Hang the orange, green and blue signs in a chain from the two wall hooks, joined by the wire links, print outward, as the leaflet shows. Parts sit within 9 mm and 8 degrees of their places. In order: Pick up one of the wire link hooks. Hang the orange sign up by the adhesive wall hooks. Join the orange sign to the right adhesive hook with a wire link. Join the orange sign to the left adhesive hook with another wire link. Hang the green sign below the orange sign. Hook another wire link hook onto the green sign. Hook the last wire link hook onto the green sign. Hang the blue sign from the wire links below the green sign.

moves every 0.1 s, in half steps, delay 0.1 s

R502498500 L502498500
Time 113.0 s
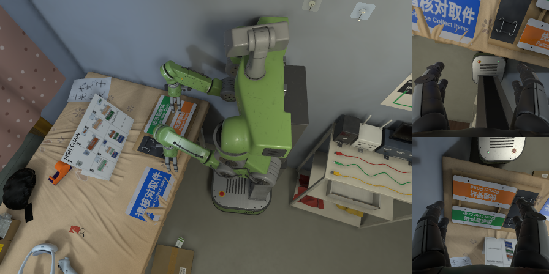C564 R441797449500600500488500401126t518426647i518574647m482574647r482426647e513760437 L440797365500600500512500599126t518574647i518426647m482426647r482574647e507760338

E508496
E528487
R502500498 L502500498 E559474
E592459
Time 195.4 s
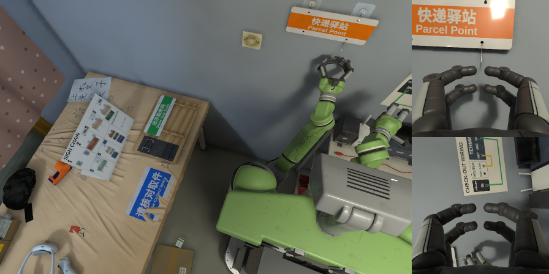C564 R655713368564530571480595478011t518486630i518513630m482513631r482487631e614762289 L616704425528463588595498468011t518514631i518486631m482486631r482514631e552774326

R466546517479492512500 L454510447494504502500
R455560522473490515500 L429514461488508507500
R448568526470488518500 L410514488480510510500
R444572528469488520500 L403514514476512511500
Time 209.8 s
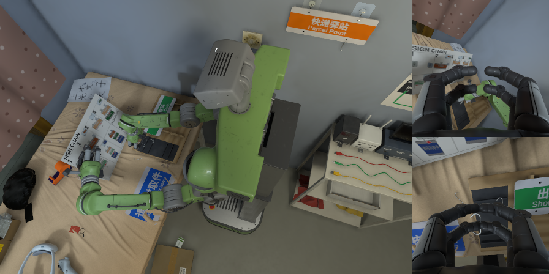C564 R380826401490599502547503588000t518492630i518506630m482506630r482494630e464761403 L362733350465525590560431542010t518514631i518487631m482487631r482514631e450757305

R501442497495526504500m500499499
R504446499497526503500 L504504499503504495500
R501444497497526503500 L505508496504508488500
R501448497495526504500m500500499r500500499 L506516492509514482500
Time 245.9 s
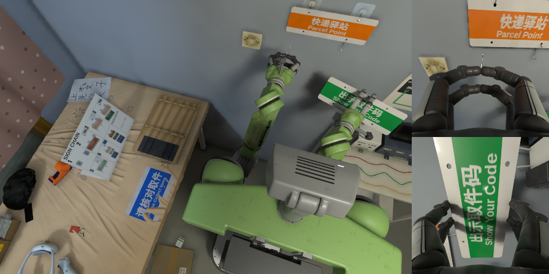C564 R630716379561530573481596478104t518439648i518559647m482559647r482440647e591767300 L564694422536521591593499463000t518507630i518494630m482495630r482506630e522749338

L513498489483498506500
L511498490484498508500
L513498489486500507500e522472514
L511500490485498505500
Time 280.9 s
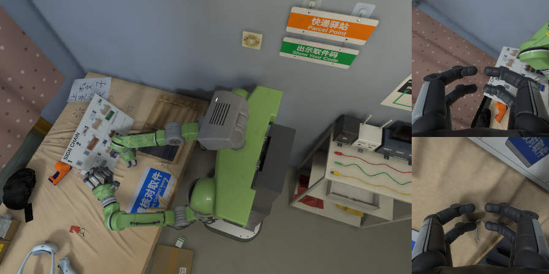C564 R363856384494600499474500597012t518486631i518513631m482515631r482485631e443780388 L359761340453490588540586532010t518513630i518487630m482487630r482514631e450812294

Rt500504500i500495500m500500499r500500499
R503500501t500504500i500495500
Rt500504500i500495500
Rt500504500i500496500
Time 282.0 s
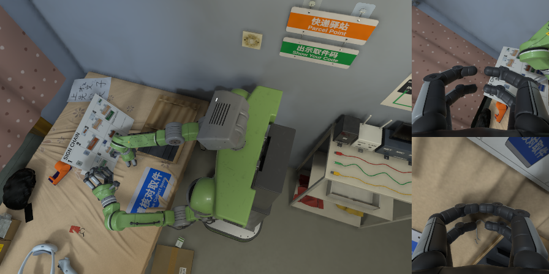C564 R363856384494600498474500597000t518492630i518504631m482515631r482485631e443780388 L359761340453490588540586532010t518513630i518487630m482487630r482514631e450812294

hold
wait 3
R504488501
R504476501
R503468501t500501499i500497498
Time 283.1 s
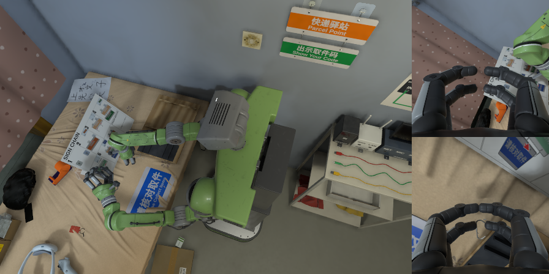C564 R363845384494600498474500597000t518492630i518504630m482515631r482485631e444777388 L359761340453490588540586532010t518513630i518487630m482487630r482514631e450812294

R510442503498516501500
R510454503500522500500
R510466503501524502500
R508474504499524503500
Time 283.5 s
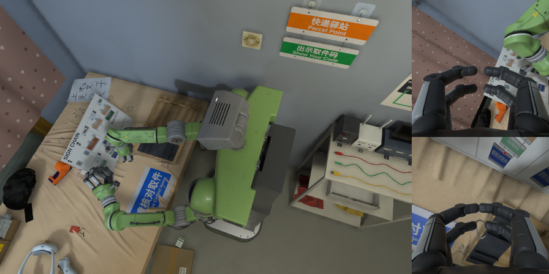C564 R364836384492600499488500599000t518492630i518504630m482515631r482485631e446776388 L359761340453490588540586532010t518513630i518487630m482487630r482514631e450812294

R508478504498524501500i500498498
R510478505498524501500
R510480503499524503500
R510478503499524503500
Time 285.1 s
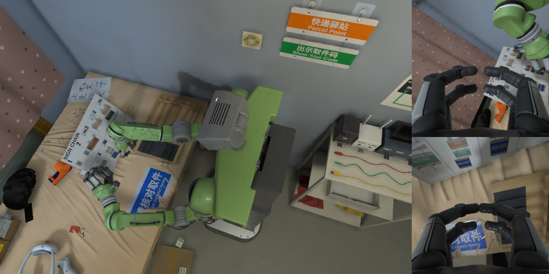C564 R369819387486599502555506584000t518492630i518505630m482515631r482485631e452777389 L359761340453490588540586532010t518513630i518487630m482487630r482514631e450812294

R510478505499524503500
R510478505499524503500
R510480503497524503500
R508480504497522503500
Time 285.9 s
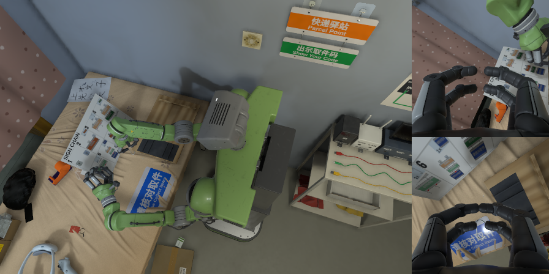C564 R371810388483598505580511560000t518492630i518505630m482515631r482485631e454777388 L359761340453490588540586532010t518513630i518487630m482487630r482514631e450812294

R508478505497524503500 L504504499496506512500
R508478504497524503500 L504508494493510522500
R508480504497522503500 L505510490491512527500
R510480503497522503500 L505512490489514529500
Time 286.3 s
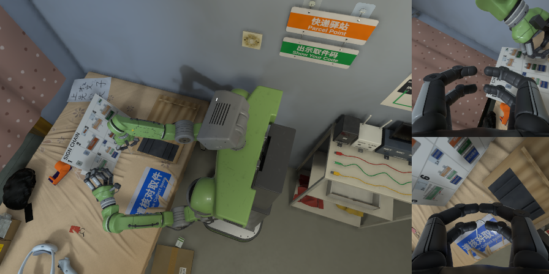C564 R373806388481598506588514545000t518492630i518505630m482515631r482485631e455776388 L359763338460488591530592525010t518513630i518487630m482487630r482514631e448812292

R510478503497524503500t500501499 L505512490490516531500
R510478503497524503500 L505512492491516533500
R508478504497524503500 L505512492490514531500
R510480505497524503500i500498499 L504512492488514532500
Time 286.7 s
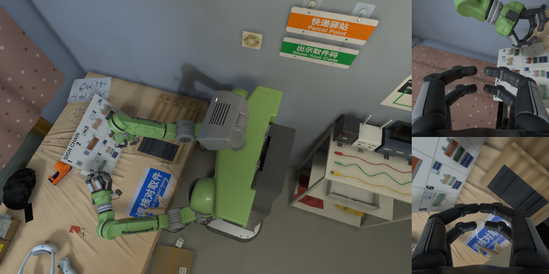C564 R374802389480598507594518528000t518492630i518505630m482515631r482485631e456775388 L360766336473487595510598516010t518513630i518487630m482487630r482514631e443811290

R510478505497524503500 L504514494488516532500
R510480503497522503500 L510518503488516532500
R508478504497522503500 L513526512490516531500
R510478503497524503500 L519536536489514529500
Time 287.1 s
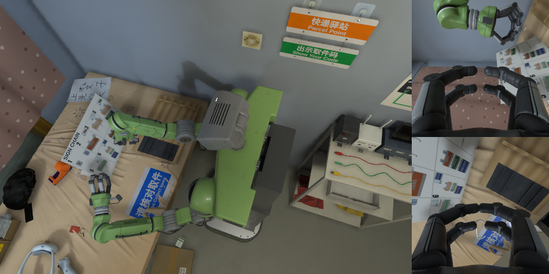C564 R375798389478597508597521511000t518492630i518505630m482515631r482485631e456774388 L362770336487490599488599509010t518513630i518487630m482487630r482514631e438810289

R508478505497524503500e504484499 L525546557492512524500
R510480503497524503500e506476500 L529550575495508515500e522522530
R510480505497524503500 L530552583496504508500e531528533
R510480503497522503500 L529548581e532528531
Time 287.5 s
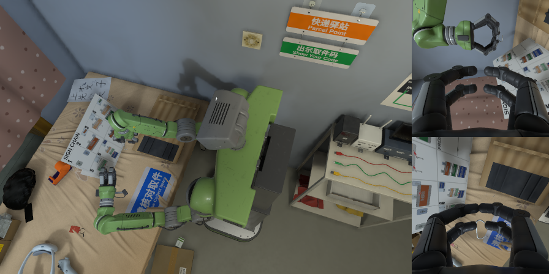C564 R377794390478597510597523493000t518492630i518505630m482515631r482485631e458770388 L367781351494493600476597506010t518513630i518487630m482487630r482514631e442814295

R508478504497522503500e502482499 L525540570e530520525
R507482502499518503500 L518530551e523514517
R507486502499514503500 L512520534e515510512
L509508518e506506506
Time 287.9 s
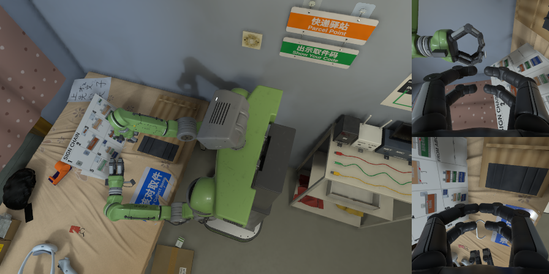C564 R377790390477597511595525480000t518492630i518505630m482515631r482485631e459768388 L371788362494493600476597505010t518513630i518487630m482487630r482514631e447817299

Le503502501
L503498501
hold
L501498504501500502500
L500500519506500504500
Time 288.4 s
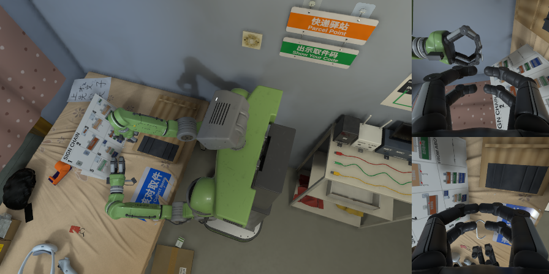C564 R377790391477597512595525479000t518492630i518505630m482515631r482485631e459768388 L371788363494493600476597505010t518513630i518487630m482487630r482514631e448817299

L500502536510500509500
L500502547510500511500
L499500545510500509500
L500498536
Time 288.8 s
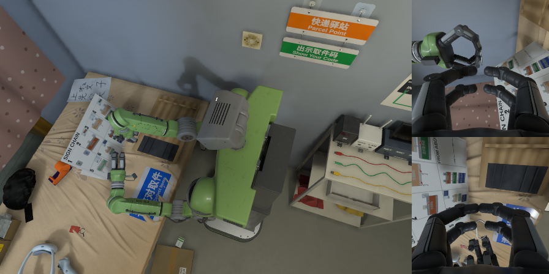C564 R377790391477597512595525479000t518492630i518505630m482515631r482485631e459768388 L370789371495486599469594512010t518513630i518487630m482487630r482514631e447818302

L503496526503500503500
L504496522
Ri500497499 L503496520
L500496513
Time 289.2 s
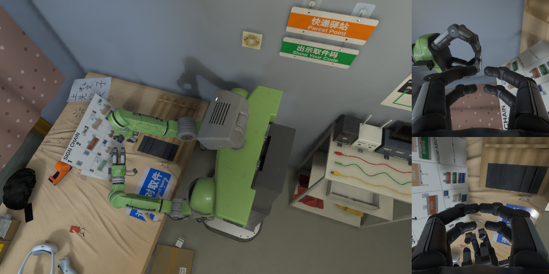C564 R378790391477597512595525479000t518492630i518505630m482515631r482485631e459768388 L370788376496484599468594514010t518513630i518487630m482487630r482514631e447818304

hold
L503498501
Lt500498500i500503500m500502500r500497500
Lt500496500i500505500m500505500r500495500
Lr500495500
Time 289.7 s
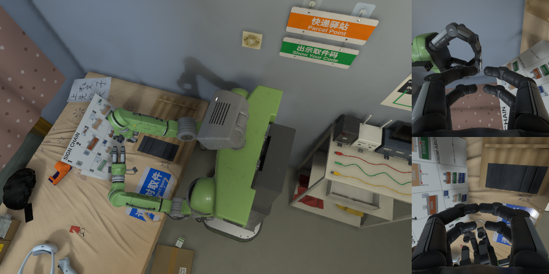C564 R378790391477597512595525479000t518491630i518504630m482515631r482485631e459768388 L370788377496484599468594514006t518511630i518489631m482489630r482512631e447818304

Lt500496500i500505500m500505500r500495500
Lt500497501i500505500m500505500r500495500
Lt500497501r500495500
Lt500501500i500501499m500501499r500499499
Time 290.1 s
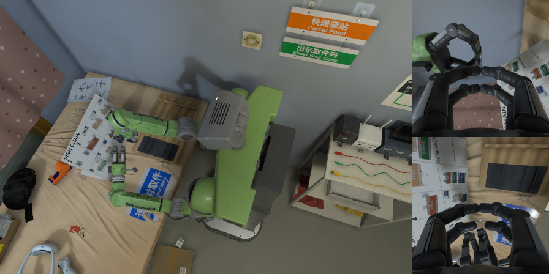C564 R377790391477597512595525479000t518491630i518504630m482515631r482485631e459768388 L370788377496484599468594514000t518508631i518494631m482493631r482507631e447818304

Lt500499498i500504497m500503497r500496497
Lt500498497i500505496m500505496r500495496
Lt500496498i500505498r500494497
Ri500498499 Lt500496498i500505498m500506498r500494497
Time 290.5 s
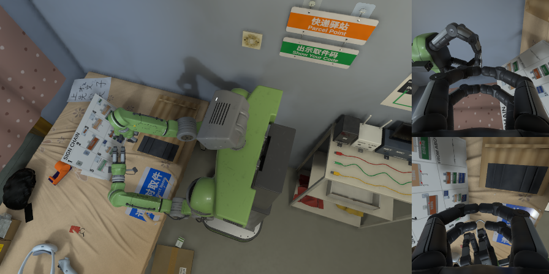C564 R378790391477597512595525479000t518491630i518504630m482515631r482486631e459768388 L370788377496484599468594514000t518508630i518494630m482494630r482506630e447818304

Li500506497m500506497
Lt500495497i500507496m500507496r500493496
Lm500507496
hold
hold
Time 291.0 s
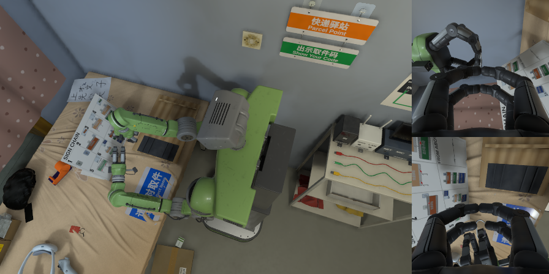C564 R378790391477597512595525479000t518491630i518504630m482515631r482486631e459768388 L370788377496484599468594514000t518507630i518494630m482494630r482506630e447818304

Rt500499500i500500499m500497498r500502499
Rt500494501i500508500m500501499r500498499
Rt500488501i500516500m500505499r500494499
Rt500487501i500517500m500506499r500493500
Rm500506500
Rt500497500i500506501
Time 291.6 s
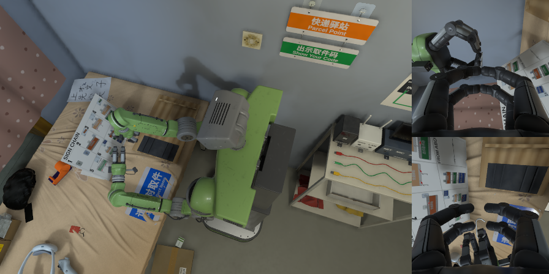C564 R378790391477597511595525479024t518479631i518519630m482520630r482480630e459768388 L370788377496484599468594514000t518507630i518494630m482494630r482506630e447818304

hold
Ri500500501
R506488500t500501500i500499500
R509470497e504470499 Le498498501
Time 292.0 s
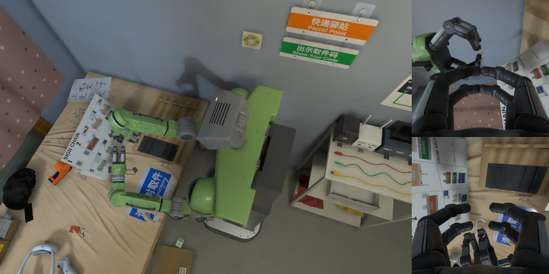C564 R378789391477597511595525479028t518478631i518522631m482522630r482479630e459767388 L370788377496484599468594514000t518507630i518494630m482494630r482506630e447818304

R513452495t500506499i500494499m500495500r500505500e508454497 Le498500501
R517442494
R523440505502504506500t500504500i500495500m500495500
R533442520506508517500t500502500i500495500m500495500r500505500 L503498501
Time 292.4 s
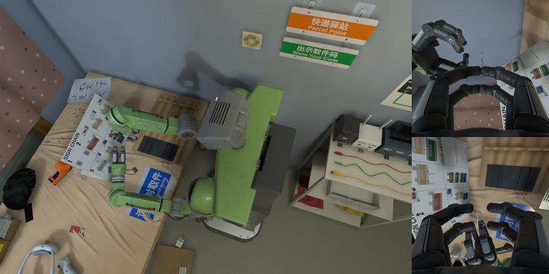C564 R381778390475596512594527479018t518483630i518517630m482518630r482483630e462759387 L370788377496484599468594514000t518507630i518494630m482494630r482506630e447818304

R538450535511510526500t500502500m500496500
R542460545515512529500t500503500e540546505 Le498498501
R541466549515514531500t500499500e531562504 L502494499503500497500e498496501
R541470549513514531500t500501499i500495498m500496498r500504498 L501490496505498492500
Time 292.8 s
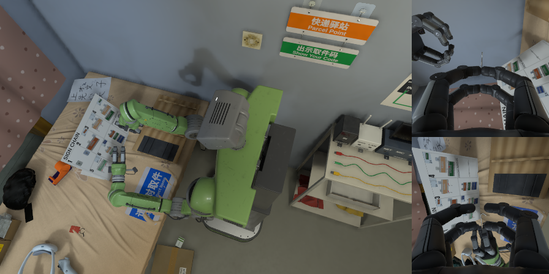C564 R388769398457587523584548475012t518485630i518514630m482514630r482487630e470767388 L370788377496483599469594515000t518507630i518494630m482494630r482506630e447817304

R539470550513514531500t500499500i500499500m500499500r500501500 L499482492511496483500
R541470549515516531500t500503499i500497498m500497498r500503498 L498476490517494477500
R541472549515516531500t500502501i500502501m500501501r500498501 L500472487520492472500
R540472547516514533500 L499468485521490469500
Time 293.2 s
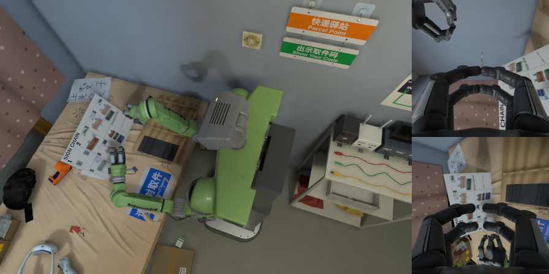C564 R396762409442573536568568472008t518486630i518511629m482512629r482489629e478778389 L369783375488475596483596523000t518507630i518494630m482494630r482506630e450819304

R538472548516514533500 L499468485521490469500
R539472550516516533500 L497468486523492468500
R537474550513516531500 L497468486523492470500
R537474548513514531500 L497468486523490470500
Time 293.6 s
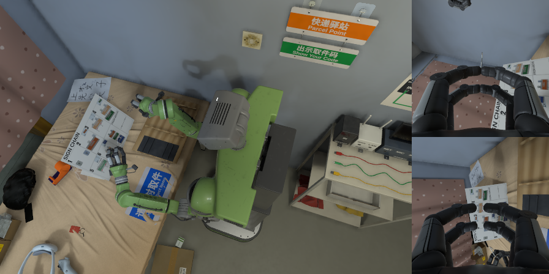C564 R403756419431553549547585475010t518487631i518513630m482513630r482487630e484790390 L368776372476464590503593538000t518507630i518494630m482494630r482506630e456820303

R536474547515514531500 L499468485521490469500
R534476541514514527500 L499466485521490469500
R529480532510510522500 L499466485523492468500
R519486523508508516500 L499466485523492470500
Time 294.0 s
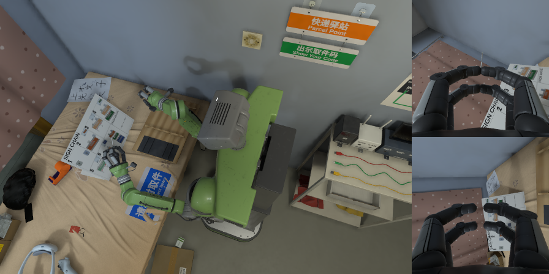C564 R409750428427534559527594479010t518487631i518513630m482513630r482487630e488798391 L366769368461458582521583552000t518507630i518494630m482494630r482506630e462821303

R511490513506506511500 L499466485521490471500
R506496504501502504500 L497468486521490469500
L499466485523490468500
L499466485523490468500e521492499
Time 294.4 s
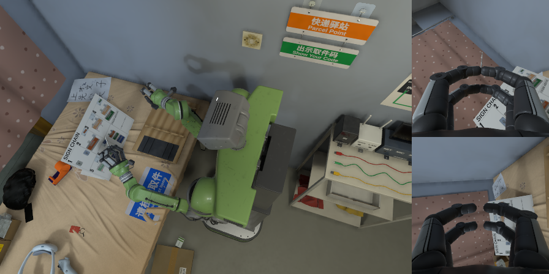C564 R411749430427530561522596481010t518487631i518513630m482513630r482487630e489800392 L365763365446457572534567566000t518507630i518494630m482494630r482506630e468820303

L499466485521490469500
L497464486521492469500
L497466486523492468500
Re461516499 L499466485523490468500
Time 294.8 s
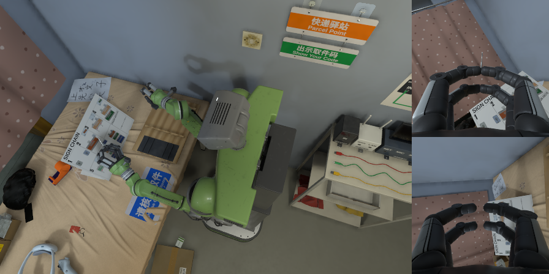C564 R411749430427530561522595481010t518487631i518513630m482513630r482487630e489800392 L364756362432460562543547577000t518507630i518494630m482494630r482506630e472815302

L499464485521490469500
L497464486521490469500
L499464485521492469500
L502460487520492472500
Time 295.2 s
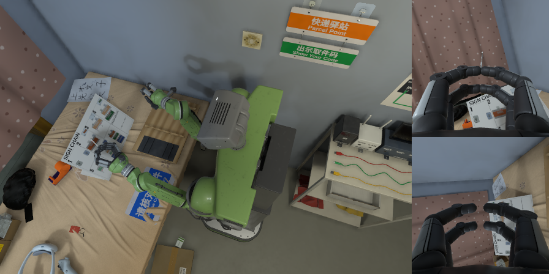C564 R410749430427530561522596481010t518487631i518513630m482513630r482487630e485802392 L362749359421468552546525585000t518507630i518494630m482494630r482506630e478799301

L500452489520492472500
L495438487520492472500
L494422483518490474500
Re502500499 L498412488513492483500e440490528
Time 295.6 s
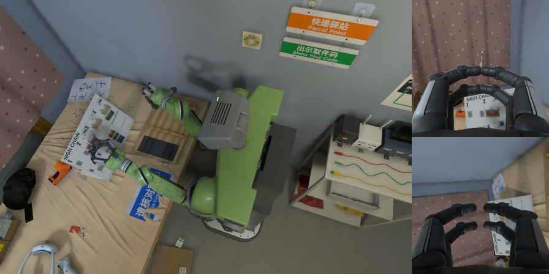C564 R410749430427530561523595481010t518487631i518513630m482513630r482487630e485802392 L361736356413478544544504590000t518507630i518494630m482494630r482506630e473795303

L504414492
L505432496501500497500
L504454499
L502478499
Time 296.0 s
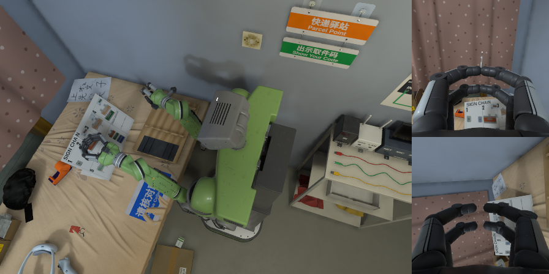C564 R411749430427530561523595481010t518487631i518513630m482513630r482487630e485802392 L361722355411480542543500590000t518507630i518494630m482494630r482506630e464792308

L503492501
hold
hold
B499501500
B492506500
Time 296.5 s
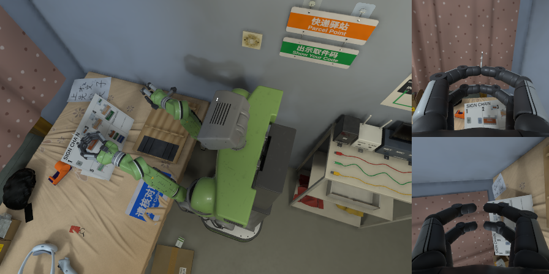C564 R411749430427530561523595481010t518487631i518513630m482513630r482487630e485802391 L361722355411480542543500590000t518507630i518494630m482494630r482506630e464792308

B480515500
B468524500
B459531500
B454535500
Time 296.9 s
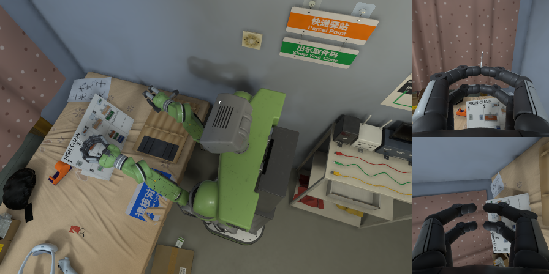C564 R417750422427530561523595480010t518487631i518513630m482513630r482487630e493802379 L367722347411480542543501590000t518507630i518494630m482494630r482506630e472792295

B453535500
B456533500
L495504508499500498500 B463528500
Li500506497 B474520500
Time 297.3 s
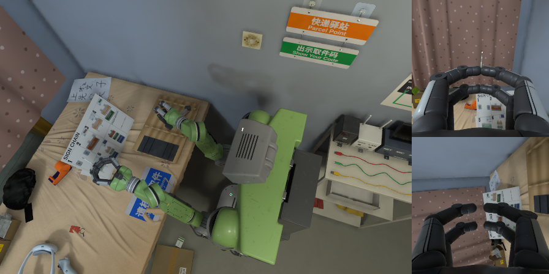C564 R431749399427529562522596481010t518487631i518513630m482513630r482487630e506802360 L381721324411480542543500590000t518507630i518494630m482494630r482506630e484792276

B486510500
B496502498
B499499493
B498499486
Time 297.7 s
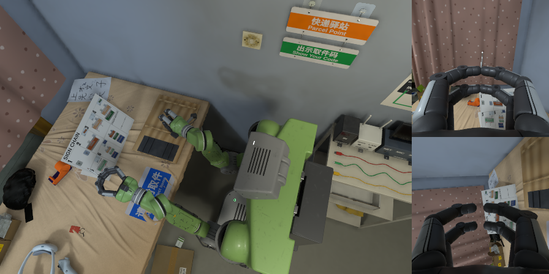C564 R435749395427529562522596481010t518487631i518513630m482513630r482487630e509802357 L385721320411480542543500590000t518507630i518494631m482494630r482506630e487791273

B496500480
B495500473
B493500466
B492499459
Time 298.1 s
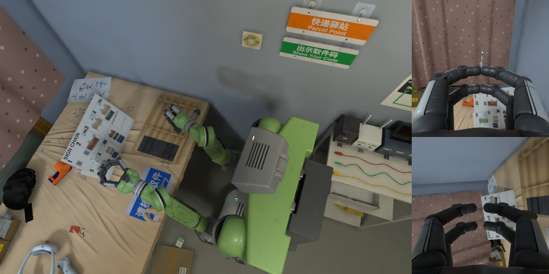C564 R442749402431530566521596479010t518487631i518513630m482513630r482487630e515802358 L388722330414480548549500587000t518507630i518494631m482494630r482506630e487792277

B491499453
B490499448
B488499442
B487499437
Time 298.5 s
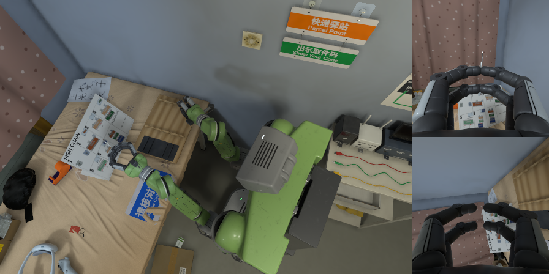C564 R461749414441530575518595476010t518487631i518513630m482513630r482487630e528802361 L397722351422481560561500580000t518507630i518494631m482494630r482506630e487792284

B487499432
B486499428
B485499425
B484499421
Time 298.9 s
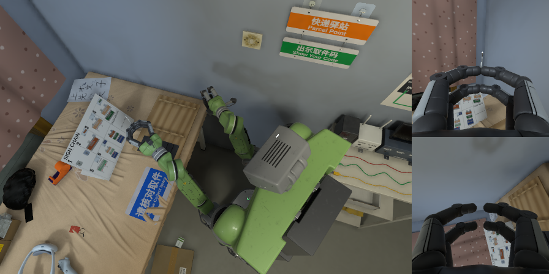C564 R491749426458530586513595473010t518487631i518513630m482513630r482487630e545802361 L415722377436481574575500566000t518507630i518494631m482494630r482506630e490792294

B484499418
B483499415
B483499415
B483499414
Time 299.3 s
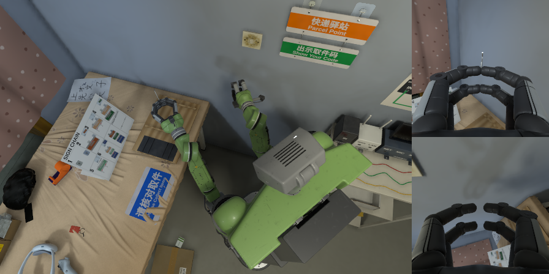C564 R528749433480530593506595471010t518487631i518513630m482513630r482487630e566802356 L443722404455481587589500546000t518507630i518494631m482494630r482506630e496792305

B483499412
B483499412
B483499413
B483499414
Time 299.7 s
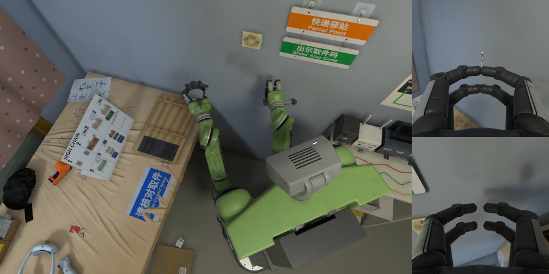C564 R569749430504530595498595470010t518487631i518513630m482513630r482487630e586802346 L479722424479481596598500521000t518507630i518494631m482494630r482506630e505792315

B483498416
B484498418
B485499421
B485500423
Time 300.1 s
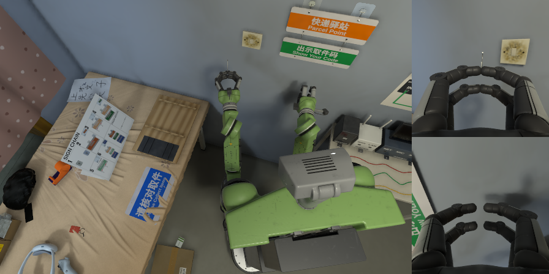C564 R606749418527530592491595472010t518487631i518513630m482513630r482487630e601802333 L517722433503481598600500497000t518507630i518494631m482494630r482506630e516792321

B485499427
B486499431
B487499436
B489499441
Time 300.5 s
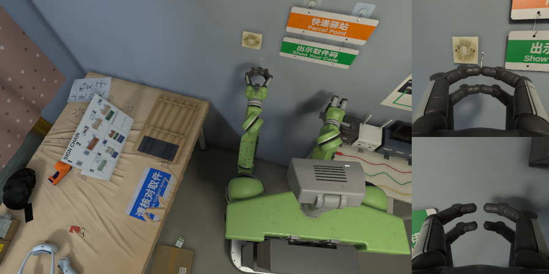C564 R634749400546530584485595474010t518487631i518513630m482513630r482487630e612802318 L551722434523481595597500476000t518507630i518494631m482494630r482506630e525792324

B490499447
B491499452
B491499458
B493499465
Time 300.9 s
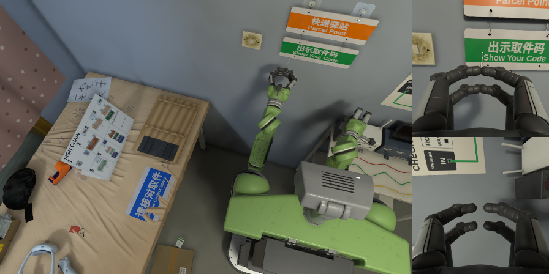C564 R652749384558530576482595477010t518487631i518513630m482513630r482487630e617802307 L575722430538481591592500462000t518507630i518494631m482494630r482506630e533792326

B494499472
B496500478
B497500485
B499500492
